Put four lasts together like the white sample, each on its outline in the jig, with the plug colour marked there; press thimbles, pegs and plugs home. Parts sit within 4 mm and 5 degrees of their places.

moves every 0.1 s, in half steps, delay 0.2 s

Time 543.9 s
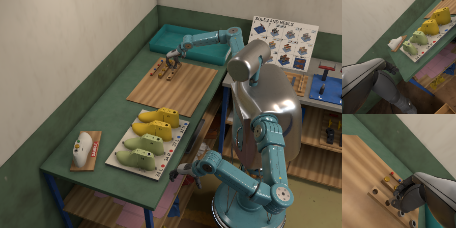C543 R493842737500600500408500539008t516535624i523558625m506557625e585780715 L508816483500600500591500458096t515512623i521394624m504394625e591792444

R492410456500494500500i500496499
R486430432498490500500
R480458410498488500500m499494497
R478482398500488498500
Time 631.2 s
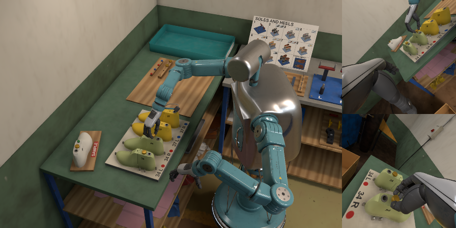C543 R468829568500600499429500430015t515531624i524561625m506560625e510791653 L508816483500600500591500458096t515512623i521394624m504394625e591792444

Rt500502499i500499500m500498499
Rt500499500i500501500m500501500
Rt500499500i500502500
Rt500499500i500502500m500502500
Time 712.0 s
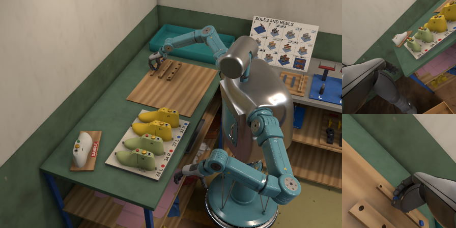C543 R464857750500600500408500538008t516536624i524559625m507559625e549781720 L513816482500600500596500472096t515512623i521394624m504394625e600793455

Ri499496499m500493498
Rm500493497
Rt500506498
R502498500
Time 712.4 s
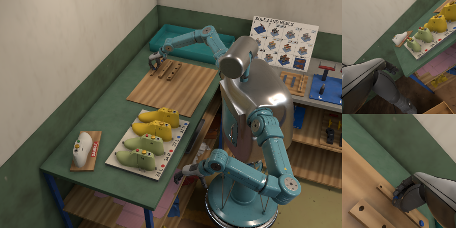C543 R464857750500600500408500538006t516538623i523558625m506558626e549781720 L513816482500600500596500472096t515512623i521394624m504394625e600792455

R502480500
R500454500
R500420500
R500400498e530486504
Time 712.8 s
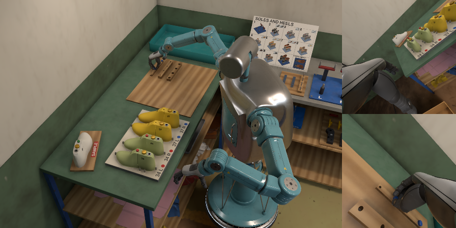C543 R464854750500600500408500538005t515537623i523558625m506557625e550780721 L513816482500600500596500472096t515512623i521394624m504394625e600793455

R496392490500496500500e522494504
R492394474500492500500
R484412446498484500500
R478438420498474500500
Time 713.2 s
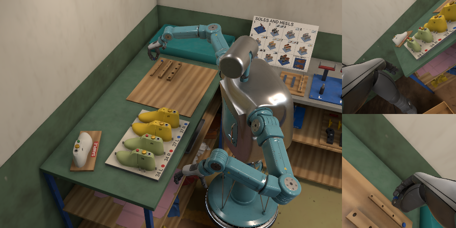C543 R463833748500600500407500536005t515537623i523558625m506557625e555778721 L513816482500600500596500472096t515512623i521394624m504394625e600792455

R472466400500468500500
R471488392500466500500
R471498390500466500500
R471500390500466500500
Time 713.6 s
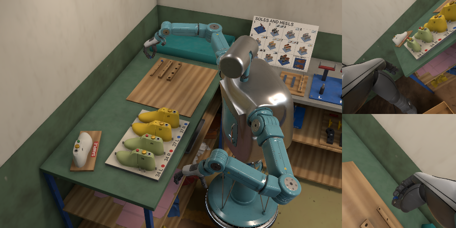C543 R459822731500600500402499518005t515537623i523558625m506557625e555777721 L513816482500600500596500472096t515512623i521394624m504394625e600792455

R475502388498466498500
R479502388498466498500
R481500386498468500500
R487500386500470500500
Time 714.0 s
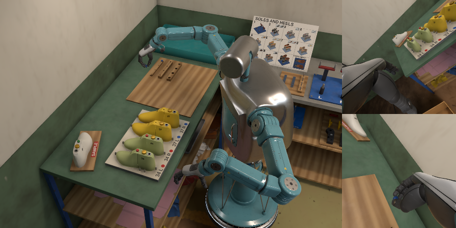C543 R453822707500600500400500493005t515537623i523558625m506557625e549779720 L513816482500600500596500472096t515512623i521394624m504394625e600792455

R491500386500470500500
R495500386498470500500
R501500386498472500500
R507500386500474500500
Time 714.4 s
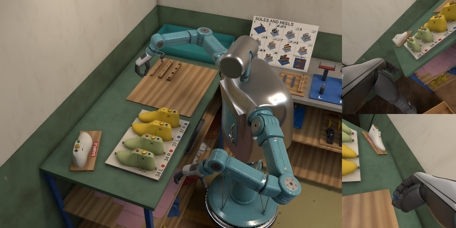C543 R450822683500600501404500471005t515537623i523558625m506557625e540781718 L513816482500600500596500472096t515512623i521394624m504394625e600792455

R511500388500476500500
R515500388498476500500
R519498388498478500500
R523500388500480500500e452508470
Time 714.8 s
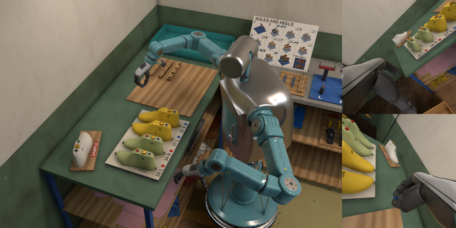C543 R452822658500600500412500453005t515537623i523558625m506557625e531785714 L513816482500600500596500472096t515512623i521394624m504394625e600792455

R527500388500482500500t499507498m500496498e452504468
R533500390500482500500
R537500392498482500500
R538500394498484500500
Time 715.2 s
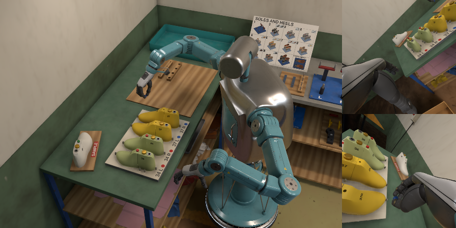C543 R457822635500600500419500441006t515537623i523558625m506557625e520787707 L513816482500600500596500472096t515512623i521394624m504394625e600793455

R540500394500486500500
R540500394500486500500
R538504400498486500500
R532508412498488500500e460504442
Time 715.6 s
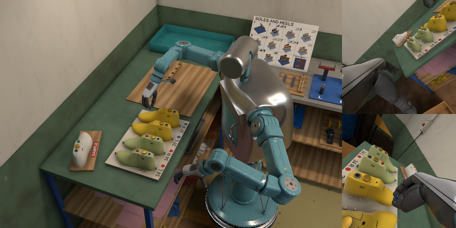C543 R464822615500600500426500433006t515537623i523558625m506557625e510789697 L513816482500600500596500472096t515512623i521394624m504394625e600793455

R520516444500492500500
R510522474500496500500
R504518492
hold
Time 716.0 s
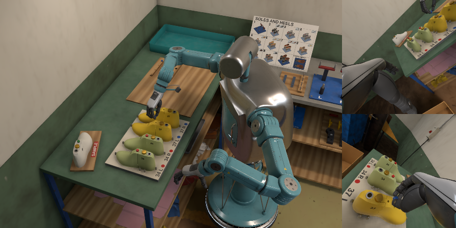C543 R471824597500600500432500427006t515537623i523558625m506557625e501791685 L513816482500600500596500472096t515512623i521394624m504394625e600793455

hold
hold
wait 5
R498508502
R498514502498500502500
